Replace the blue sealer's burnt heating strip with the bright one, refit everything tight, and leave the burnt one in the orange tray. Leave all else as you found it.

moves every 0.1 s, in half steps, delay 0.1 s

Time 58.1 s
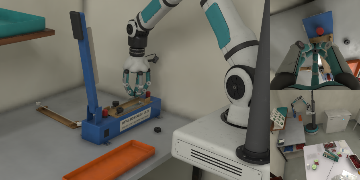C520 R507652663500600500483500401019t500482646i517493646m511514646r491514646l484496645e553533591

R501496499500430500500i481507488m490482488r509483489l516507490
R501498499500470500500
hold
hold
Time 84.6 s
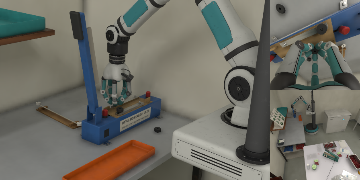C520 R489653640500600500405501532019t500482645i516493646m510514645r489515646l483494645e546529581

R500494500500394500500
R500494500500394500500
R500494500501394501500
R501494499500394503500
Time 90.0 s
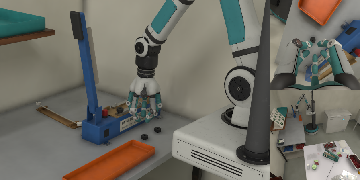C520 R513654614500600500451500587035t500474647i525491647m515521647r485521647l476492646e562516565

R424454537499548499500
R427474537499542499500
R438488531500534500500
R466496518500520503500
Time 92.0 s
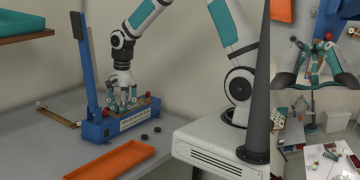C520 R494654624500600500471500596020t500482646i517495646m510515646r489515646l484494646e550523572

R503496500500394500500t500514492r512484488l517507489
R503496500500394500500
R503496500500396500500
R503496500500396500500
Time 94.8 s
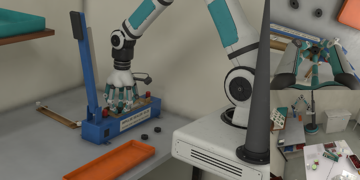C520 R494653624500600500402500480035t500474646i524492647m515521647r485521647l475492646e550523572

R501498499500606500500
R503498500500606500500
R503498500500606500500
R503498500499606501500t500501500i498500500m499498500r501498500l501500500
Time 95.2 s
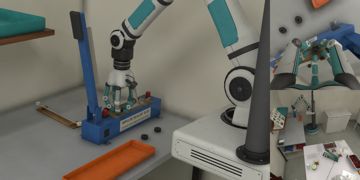C520 R494653624500600500417500555035t500474646i525492647m515521647r485521647l475492646e550523572

R503498500499606501500t500505500i495501500m497496500r503496500l505502500
R503498500500604500500t500508500i494502500m497496500r503496500l508503500
R503498500500574500500t500507500i495502500m497496500r503496500l505502500
R500498500500532500500i495502500m497496500r503495500l505502500
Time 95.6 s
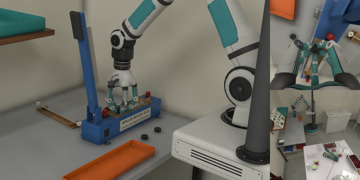C520 R494653624500600500477500597026t500480646i520493647m513517647r488518647l480494647e550523572

Rt500504500i495502500m497496500r503495500l504501500
Rt500504498i494502497m496495497r503495497l506502497
Rt500508495i488504493m493491493r507491493l511503493
R503500500500468500500t500511493i484506489m491487490r510487489l515505490
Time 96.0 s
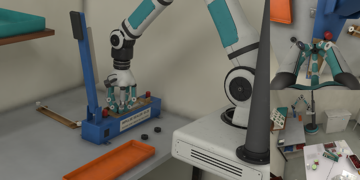C520 R493653624500600500484500599021t500482647i518494647m511515647r489515647l483495647e550523572

R503498500501426501500t500509495i486505492m492489492r509489492l513504493
R503496500501402501500i487505492
R503496500500396500500t500510494i486506491m492487491r511489491l514504491
R503496500500394500500t500512494i484507490m490485490r512487490l517505490
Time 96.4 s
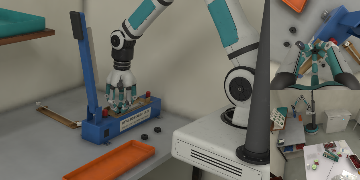C520 R494653624500600500435500576019t500483646i517494646m510515646r488514646l483495646e550523572

R503496500500394500500t500513492i482507488m489484488r513485488l518505488
R503496500500394500500t500513493l518505489
R503496500500394500500
R503496500500394500500r514486488
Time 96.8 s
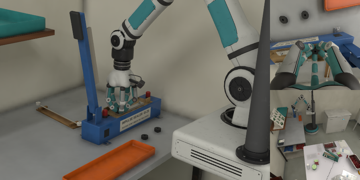C520 R494653624500600500400500508019t500483645i517494646m510515646r489514646l484495645e550523572

R503496500500394500500
R503496500500394500500
R503496500500394500500
R503496500500394500500
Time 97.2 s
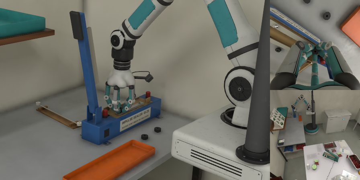C520 R493653624500600500424500436019t500483645i517494646m510515646r489514646l484495645e550523573

R504496498500394500500t500510494i485506491m492487491r511488491l515504492
R504496498500396500500t500504498i494502497m497495497r505495497l506501497
R504496498500396500500t500499500i501500500m500501500r500501500l500500499
R504496498500394500500l500500499
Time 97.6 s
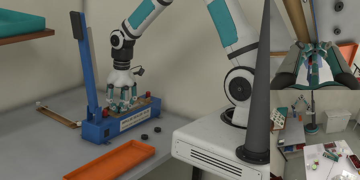C520 R493653624500600500490500400020t500482646i517494646m510515646r488514646l483495646e550523573

R503498500500394500500m501500500r500501500l500500499
R503498500500426500500t500500499i501500500m501500500l500501500
R503498500500506500500t500498500i502499500m502502500r500502500l498500500
R503498500501574501500t500494500i505498500m504504500r498505499l495499500
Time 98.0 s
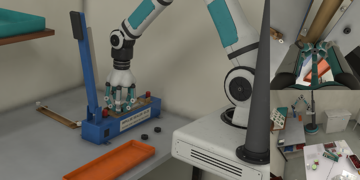C520 R494653624501600500548500412024t500480646i518494646m511516646r487516647l481494646e550523572

R503498500501602501500t500494500i505498500r497505499l494498500
R503498500500606500500t500496500i505499500m503503500r498504500
R501498499499606501500r499502501l498499501
R501498499499606501500t500499501
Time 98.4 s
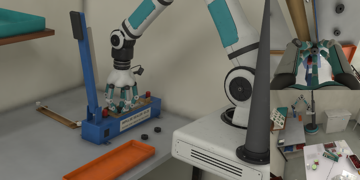C520 R494653624500600500477500403034t500475646i524492646m515520646r485521646l475492646e550523572

R503498500500606500500
R503498500500606500500
R503498500500606500500
R503498500500606500500
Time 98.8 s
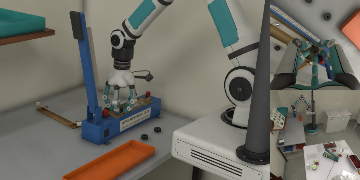C520 R494653624500600500415500448036t500474647i525492646m515520646r484521647l475492647e550523572

R501498501500604500500
R501500501500604500500
R503500500500606500500
R503498500499606501500t500504500i498501501m499498501r502497500l504501500
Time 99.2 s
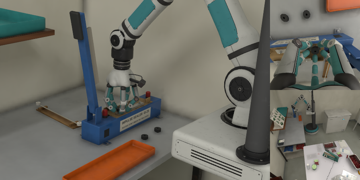C520 R494653624500600500403500523036t500474647i525492646m515520646r484521647l475492647e550523572

R503496500499606501500t500508500i494502501m496495501r504494500l505501500
R503498500500606500500t500506500i491503500m494493500r504494500l505502500
R503498500500606500500t500506500i494502500m496495500r504495500l505502500
R501498499500596500500t500505500i494502500r504496500l505502500
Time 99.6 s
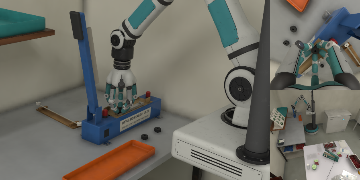C520 R494653624500600500447500585024t500480647i519494647m512516647r488516647l480494647e550523572

R503498500500526500500t500503498i496502497m497496497r503496497l504501498
R503498500500446500500t500508495i488505492m491489492r507489492l511503493
R501500501500404500500t500511493i483507489m488485489r510485489l515505490
R503498500500396500500t500510494i485506491m491487491r510487491l512505492
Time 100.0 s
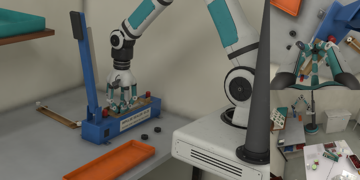C520 R494653624500600500448500585020t500482646i517494646m510515646r488515646l483494646e550523572

R503496500501394501500t500512493i483507489m489484489r513485489l515506491
R503496500500394500500t500513492i481508488m488482487r514484487l517506489
R503496500500394500500
R503496500500394500500t500513493
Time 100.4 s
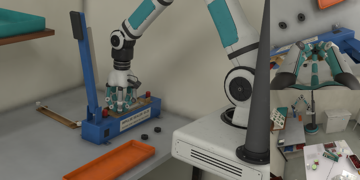C520 R494653624500600500403500524019t500483646i516494646m510515646r488514646l484495645e550523572

R503496500500394500500r515484488
R503496500500394500500
R503496500500394500500
R503496500500394500500
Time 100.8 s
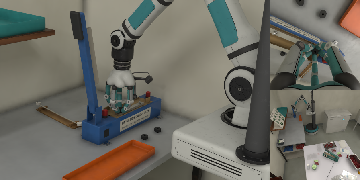C520 R494653624500600500414500448019t500483646i516494646m510515646r488514646l484495645e550523572

R501496499500394500500
R501496499500394500500
R503496500500394500500
R504496498500394500500t500511494i484508490m490485490r513487489l514505492
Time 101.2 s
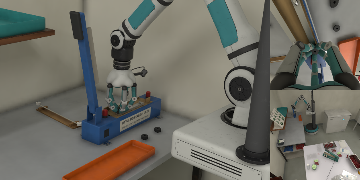C520 R493653624500600500476500403019t500483646i516494646m510515646r488514646l484495645e550523572

R504496498500396500500t500505497i493503496m496493496r506494496l506502497
R504496498500396500500t500499500i501500500m501500500r500500501l501500500
R504496498500418500500m500501500r500501500l499500500
R503496500500458500500m501501500
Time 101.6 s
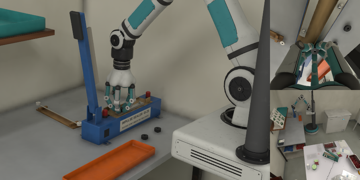C520 R493653624500600500549500413022t500481646i518493646m511515646r487515647l482494646e550523572

R503498500t500500499i500500499r500501499l499501499
Rt500499499i502500499m501502499r499502499l498500499
Rt500494500i506498500m504505500r497505500l494499500
R503498500501512501500t500493500i506498500l494498500
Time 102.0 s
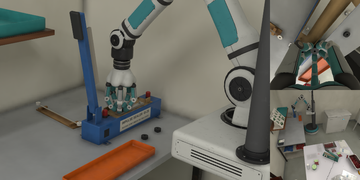C520 R494653624501600500558499418025t500479646i519493646m511517646r486516646l480494646e550523572

R503498500501552501500i505499501r499504501
R503498500500588500500t500498500r500502500l498499501
R503498500500604500500
R503498500500606500500
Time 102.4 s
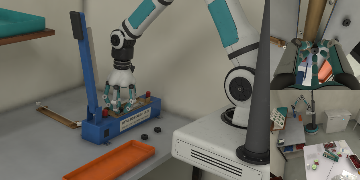C520 R494653624500600500517500401036t500473646i524492646m515521646r485521647l475492646e550523572

R501498499500606500500
R500498500499604501500
R501498501499604501500
R503498500500606500500
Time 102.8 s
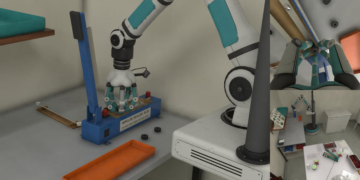C520 R493653624500600500443500418036t500473646i524492646m515521646r485521647l475492647e550523572

R503498500500606500500
R503498500500606500500
R503498500500606500500
R503500500500606500500
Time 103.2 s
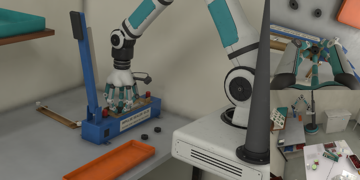C520 R494653624500600500402500482036t500473646i524492646m515521646r485521647l475492647e550523572

R503500500500604500500
R503498500500604500500t500502500i497501500m499498500r502498500l503501500
R503498500500606500500t500506500i494502500m497495500r504495500l507502500
R503498500500606500500t500509500i491503500m495492500r506492500l509503500
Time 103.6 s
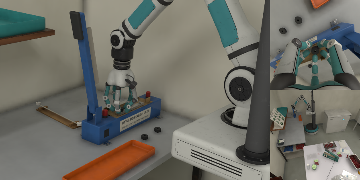C520 R494653624500600500417500556034t500475646i523492647m514520647r485520647l476492647e550523572

R503498500500606500500i495502500m497496500r503496500l505502500
R501498501501600501500i495502500m497496500r503495500l505502500
R501498501501536501500t500501499i497502498m497497498r502496498l503501498
R503498500499454501500t500506497i489505494m492491494r507490494l511503494
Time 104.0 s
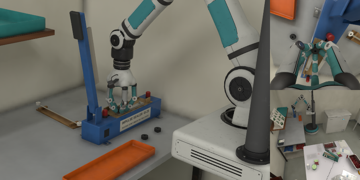C520 R494653624500600501474500597022t500481647i518493648m512516647r489516648l482495647e550523572

R503498500499406501500t500512493i482508488m489485489r512485488l517506489
R503498500500394500500t500511494i484506490m491486491r511487490l515506491
R503496500500394500500t500512494i482507489m490484490r513485489l517506490
R503496500500394500500t500513493i481508488m488483488r514484487l519506488
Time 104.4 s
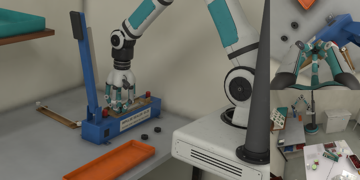C520 R494653624500600500420500561020t500483646i516493646m511515646r489514647l484495646e550523572

R503496500500394500500i480508488r514483487
R501496499500394500500
R501496499500394500500
R503496500500394500500
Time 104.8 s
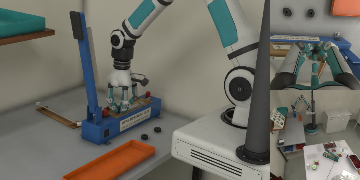C520 R494653624500600500401500487019t500483646i516493646m510515646r488514646l484495646e550523572

R503496500500394500500
R503496500500394500500m489482488r516484487
R504496498500394500500
R504496498500394500500
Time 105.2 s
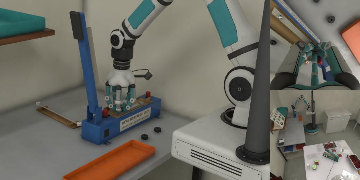C520 R493653624500600500439500421019t500483646i516493646m511515646r489514646l484495646e550523572

R504496498500394500500
R504496498500394500500t500511494i483508489m490484489r514485489l517505490
R504496498500396500500t500505498i492504496m495493496r507493496l508502496
R504496498500396500500t500500499i500501500m500501500r499500500l500501500
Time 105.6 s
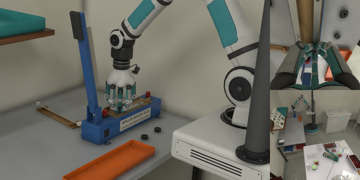C520 R493653624500600500512500401019t500483646i516493646m511514646r489514647l484495646e550523572

R504496498500414500500t500499500i501500500l499500500
R503498500500454500500m501500499r500501499
Rt500500499i500500499m501500499l500500499
R503498500t500499499i501499499m502501500r500502499l499500499
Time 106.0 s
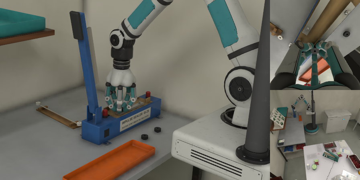C520 R493653624501600500558500418023t500480646i518493647m511516646r487515647l482494647e550523572

Rt500495499i506498499m504505500r497505499l494499499
R503498500501510501500t500493500i507499500r497506500l493498499
R503498500501546501500t500495501r498504501l494498501
R503498500499584501500t500498501l497499501
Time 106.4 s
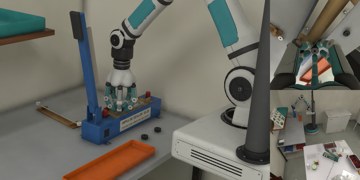C520 R494653624500600501552500415034t500475646i523492646m515520646r485520646l477493645e550523572

R503498500499602501500
R503498500500606500500
R503498500500606500500
R503498500500606500500
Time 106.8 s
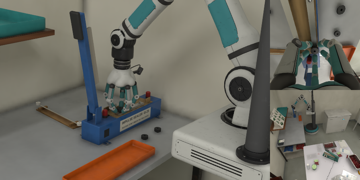C520 R494653624500600500480500402036t500474646i525492646m515521646r484521647l475492647e550523572

R503500500500606500500
R501500499500604500500
R503498500499604501500
R501498501499606501500
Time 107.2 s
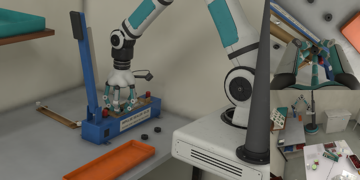C520 R494653624500600500417500444036t500474646i525492646m515521646r484521647l475492647e550523572

R501498501500606500500
R503498500500604500500
R503498500500604500500
R503498500500606500500
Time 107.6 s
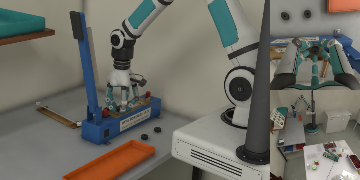C520 R494653624500600500402500518036t500474646i525492646m515521646r484521647l475492647e550523572

R501498499500606500500t500503500i497501500m499498500r502497499l503501500
R503498500500606500500t500506500i494502500m497496500r504495499l506502500
R503498500499604501500t500509500i491503500m495493500r503496500l509503500
R503498500499604501500t500505500i495502500m497497500r503496500l505501500
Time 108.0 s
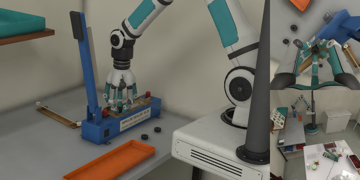C520 R494653624500600500443500582029t500478647i522493647m514519646r487518646l478493647e550523572

R503498500500580500500t500505500i495502500m497496500r503496500l505501500
R501498501500502500500i500501500m499500500r503496500l502500500
R501498501500430500500t500504498i493503496m495495497r503495497l507502497
R501498501501400501500t500509494i485505491m491488492r508490492l515505491
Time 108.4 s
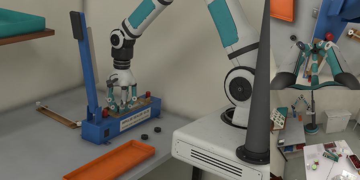C520 R494653624500600500468500595022t500482647i519494648m512516647r488515647l482494647e550523572

R503500500501394501500t500515491i478507486m488482487r513484487l521508486
R503498500500394500500t500514492r513485488
R501496501500394500500
R501496501500394500500i480506488r513486489
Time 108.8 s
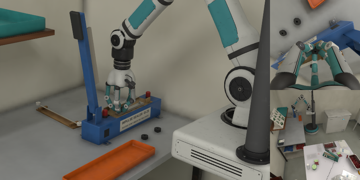C520 R494653624500600500411500545019t500484646i517494646m511515646r488514646l483494646e550523572

R503496500500396500500
R503496500500396500500
R501496499500394500500
R501496499500394500500
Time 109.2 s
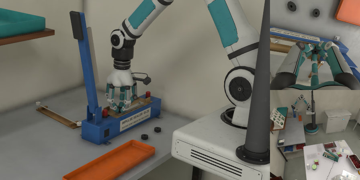C520 R494653624500600500405500470019t500484646i517494646m511515646r489514646l483494646e550523572

R501496499500394500500
R501496499500394500500i480506488r514487488l519508487
R504496498500394500500
R504496498500394500500
